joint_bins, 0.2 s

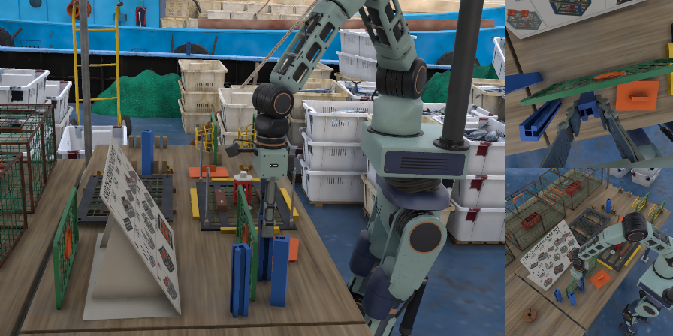R joints -55 41 -13 103 14 38 26, 381 351 134, 0 0 -100, 14 -99 0, 29. Torso joints 443. Base. Camera 448 1651 681, -2 -95 -31, -100 1 4

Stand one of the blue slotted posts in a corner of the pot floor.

128 123 127 131 127 130 128 1 128 128 128 128
